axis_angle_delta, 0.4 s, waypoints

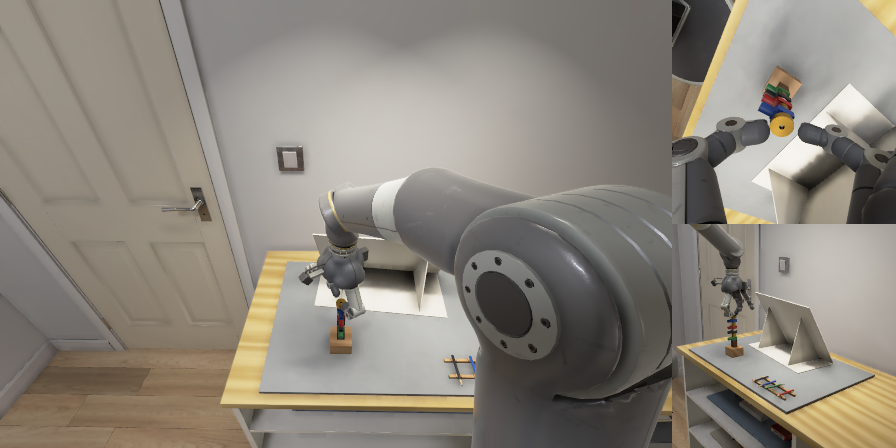R 479 228 999, 2 1 -100, 79 61 2, 28, tips 0 -27 158, 30 124 157, 0 25 160, -30 124 157. Base. Camera 26 170 1574, 80 12 -59, 15 -99 0

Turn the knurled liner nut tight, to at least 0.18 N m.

position: -0.2 0.0 0.0; rotation: 0.00 0.00 1.00 44.2; gripper: 2.8; thumb: 0.0 -0.1 0.0; index: 0.0 0.0 0.0; middle: 0.0 0.0 0.0; ring: 0.0 0.0 0.0
base: 0.0 0.0 0.0
